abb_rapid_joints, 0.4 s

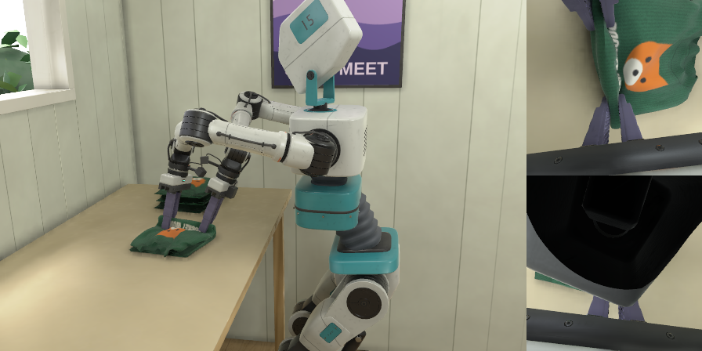R joints 106 -7 -108 99 -104 67 -62, 408 134 831, 39 15 -91, -7 -98 -19, 12. L joints 107 19 -117 88 93 -74 -118, 536 125 827, 19 17 -97, 8 98 19, 15. Torso joints 270. Base. Camera -138 1539 1379, 24 -94 -25, -97 -24 -2
T_ROB_R: MoveAbsJ [105.7,-7.1,-107.8,99.5,-103.6,66.6,-61.8], vmax, fine, tool0;
T_ROB_R: g_MoveTo 12.2;
T_ROB_L: MoveAbsJ [107.2,18.7,-117.2,88.2,93.0,-74.2,-118.5], vmax, fine, tool0;
T_ROB_L: g_MoveTo 14.9;
Set_torso [269.6];
Set_base [0.0,0.0,0.0];

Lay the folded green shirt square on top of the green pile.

T_ROB_R: MoveAbsJ [106.2,-7.1,-107.1,99.3,-102.5,67.0,-62.6], vmax, fine, tool0;
T_ROB_R: g_MoveTo 6.3;
T_ROB_L: MoveAbsJ [107.7,19.0,-116.8,88.2,93.4,-74.9,-118.9], vmax, fine, tool0;
T_ROB_L: g_MoveTo 7.8;
